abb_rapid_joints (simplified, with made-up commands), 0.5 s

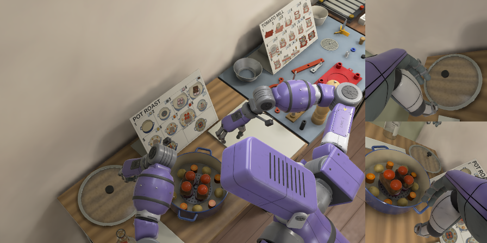R joints 149 84 -110 127 99 -55 -6, 432 -236 940, 1 0 -100, 67 75 1, 44, tips 15 17 125, 23 76 126, 6 76 125, -10 40 66. L joints 124 32 -78 98 56 -102 85, 599 121 980, -1 0 -100, -90 -44 1, 44, tips 15 -17 124, 24 -77 125, 6 -77 125, -10 -41 66. Torso joints 337. Base. Camera 86 533 2196, 35 -47 -81, -81 -59 -1
T_ROB_R: MoveAbsJ [148.7,83.7,-110.4,127.1,99.1,-55.3,-6.2], v10, fine, tool0;
T_ROB_R: g_MoveTo 43.7;
T_ROB_R: Set_thumb [14.5,17.3,124.7];
T_ROB_R: Set_index [23.3,75.9,125.6];
T_ROB_R: Set_middle [6.4,76.2,125.4];
T_ROB_R: Set_ring [-9.8,40.5,65.9];
T_ROB_L: MoveAbsJ [124.0,32.1,-78.1,98.2,55.5,-101.7,84.8], v10, fine, tool0;
T_ROB_L: g_MoveTo 44.4;
T_ROB_L: Set_thumb [15.1,-17.4,124.2];
T_ROB_L: Set_index [23.8,-76.6,125.3];
T_ROB_L: Set_middle [6.1,-77.0,124.9];
T_ROB_L: Set_ring [-9.9,-40.6,66.5];
Set_torso [336.5];
Set_base [0.0,0.0,0.0];

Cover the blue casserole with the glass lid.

T_ROB_R: MoveAbsJ [147.3,100.3,-105.5,117.1,109.5,-68.0,-33.0], v300, fine, tool0;
T_ROB_R: g_MoveTo 44.0;
T_ROB_R: Set_thumb [14.5,17.4,124.7];
T_ROB_R: Set_ring [-9.8,40.0,65.2];
T_ROB_L: MoveAbsJ [117.5,21.0,-83.0,70.1,47.0,-91.0,86.2], v300, fine, tool0;
T_ROB_L: g_MoveTo 44.6;
T_ROB_L: Set_thumb [15.3,-16.5,123.9];
T_ROB_L: Set_index [23.8,-76.4,125.1];
T_ROB_L: Set_ring [-9.9,-40.6,66.7];
Set_base [0.0,-0.3,0.0];
